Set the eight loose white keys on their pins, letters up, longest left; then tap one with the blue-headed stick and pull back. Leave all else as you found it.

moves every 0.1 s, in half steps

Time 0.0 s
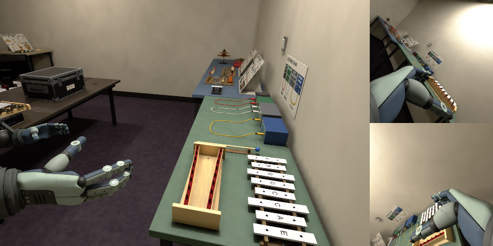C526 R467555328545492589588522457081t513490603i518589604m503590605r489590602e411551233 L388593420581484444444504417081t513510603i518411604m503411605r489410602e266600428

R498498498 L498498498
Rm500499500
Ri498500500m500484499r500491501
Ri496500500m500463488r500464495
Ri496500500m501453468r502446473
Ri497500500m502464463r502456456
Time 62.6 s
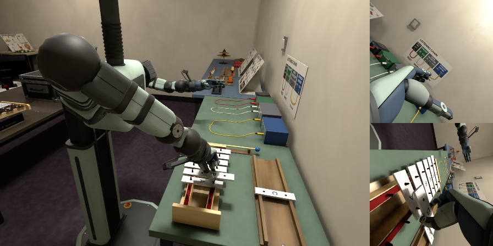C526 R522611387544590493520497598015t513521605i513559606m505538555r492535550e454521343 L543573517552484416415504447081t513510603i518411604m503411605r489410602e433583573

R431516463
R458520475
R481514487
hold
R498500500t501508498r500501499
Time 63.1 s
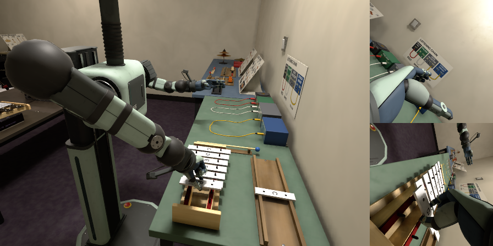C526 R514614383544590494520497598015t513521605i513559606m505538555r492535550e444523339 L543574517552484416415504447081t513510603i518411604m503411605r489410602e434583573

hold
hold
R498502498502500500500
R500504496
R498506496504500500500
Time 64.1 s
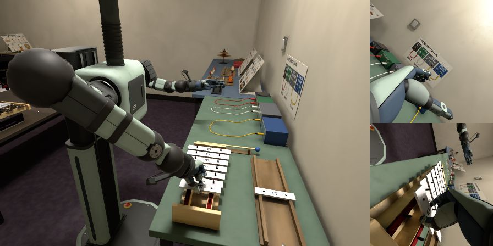C526 R514618382544589496520495598015t513521604i513559606m505538555r491536549e445526337 L543573517552484416415504447081t513510603i518411604m503411605r489410602e433583573

R498508500
R498508500
R498508500
R498508500
hold
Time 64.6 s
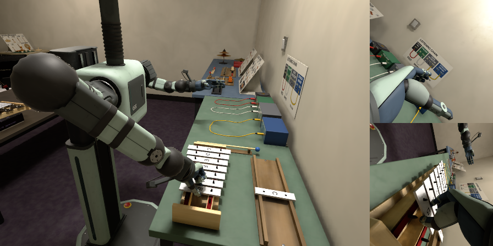C526 R514620382545589496520495598015t513521604i513559606m505538555r492536549e446527337 L543573517552484416415504447081t513510603i518411604m503411605r489410602e433583573

hold
R498500500
hold
Rt501505499i500494498
Rt500502500i500498500
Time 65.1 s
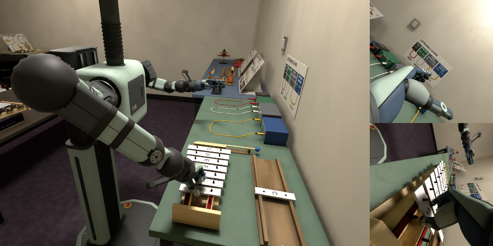C526 R514620382545589496520495598015t513521605i513559606m505538555r491536549e446528337 L543573517552484416415504447081t513510603i518411604m503411605r489410602e433583573

R498496498t500499500i500501500
R500482498
R508468499t500499500i500501500
R532460502t500499500i500501500e511482511
R561460506t500496500i500502500m500499503r500499503e535482518
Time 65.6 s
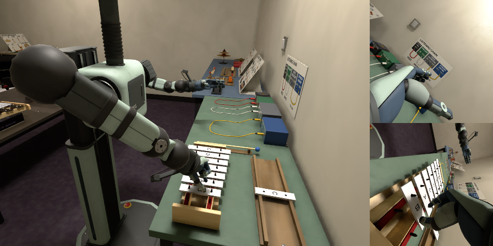C526 R519613382545589496520495598018t513520605i513562606m505537555r492536549e446524338 L543573517552484416415504447081t513510603i518411604m503411605r489410602e433583573

R583472508500500502500m500499504r500499504e564488524
R595488512m500500505r500499504
R599496513t500499500m500500504r500499504
R599498511500502500500i500499500m500500503
R599498511
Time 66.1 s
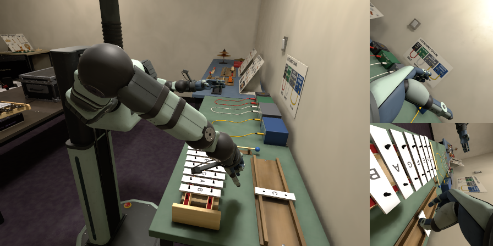C526 R545611384543590495521496598021t513516605i513563606m505536562r492534555e467524346 L543574517552484416415504447081t513510603i518411604m503411605r489410602e433583573

R597500511r500500501
R597502511
R595510510498502500500
R585530508
R569548507
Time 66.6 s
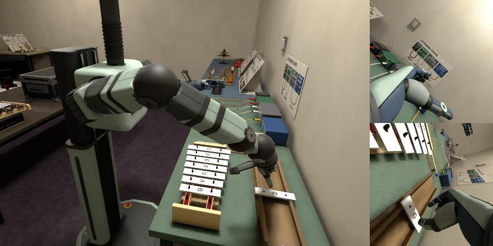C526 R569615386542591493522498598020t513516605i513562606m505536562r492534555e486534358 L543574517552484416415504447081t513510603i518411604m503411605r489410602e433583573

R544546503
R522534503
R508518499
R500504498500500500500
hold
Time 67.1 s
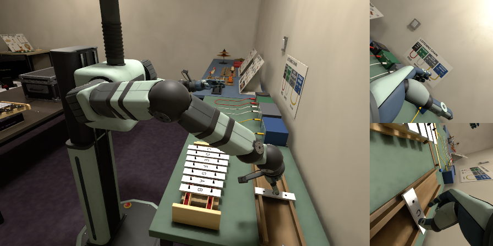C526 R575623387541591493522498598021t513516605i513562606m505536562r492534555e493543362 L543574517552484416415504447081t513510603i518411604m503411605r489410602e433583573

hold
R498510496500502498500
R497522492
R498526494
R498520496
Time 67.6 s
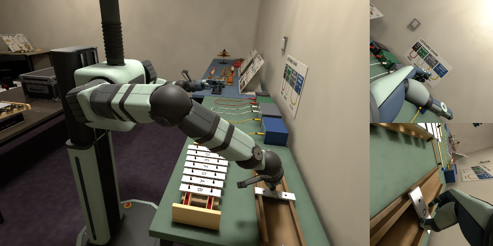C526 R576627386542590492523498597020t513516605i513562606m505536562r492534555e493545362 L543574517552484416415504447081t513510603i518411604m503411605r489410602e433583573

R498514498
R498508498
R498504500
hold
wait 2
Rt500504500i500495500
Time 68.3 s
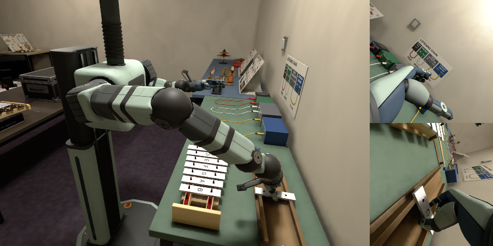C526 R576629386542590492523498597020t513516605i513562606m505536562r492534555e494547362 L543574517552484416415504447081t513510603i518411604m503411605r489410602e433583573

Rt500505500i500493500
Rt500505500i500493500
Rt500501499i500497499
Rt500506499i501493498m500500499r500500499
Rt500507499i501492498m500500497r500500497
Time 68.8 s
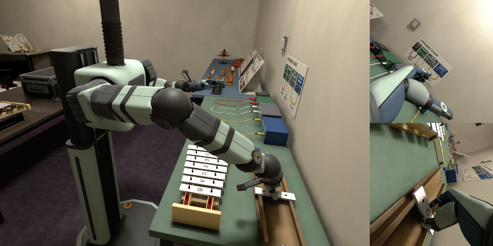C526 R576629386542590492523498597016t513518605i513558606m505537562r492534555e494547362 L543574517552484416415504447081t513510603i518411604m503411605r489410602e433583573

R496488498
R494472498t501508498m500500497
R484448495m500500497r500500498
R469426492t501507498r500500498e464444476
R447422488
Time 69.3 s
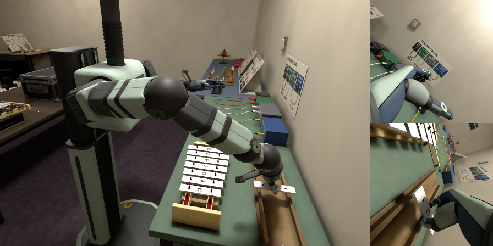C526 R573621385542590492523498597015t513519604i513557606m505537557r492534552e489539359 L543574517552484416415504447081t513510603i518411604m503411605r489410602e433583573

R423438481500498500500t500507499m500501498r500501498
R406464476
R398486475
R394498473
R394500473498498502500
